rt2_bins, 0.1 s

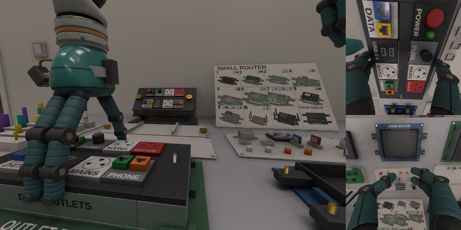R 414 -231 216, 0 0 -100, 0 100 0, 30, tips 0 -24 146, 12 23 147, -12 23 147. L 369 145 43, -1 -2 -100, 100 -5 -1, 126, tips 0 76 144, 12 -75 145, -12 -75 146. Base. Camera 184 10 134, 98 11 -16, 11 -99 0

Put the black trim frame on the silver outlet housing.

0 128 128 128 128 128 128 193 128 128 128 128 128 128 128 128 128 128 128 128 128 128 128 0 128 129 127 128 127 127 128 127 127 128 128 128
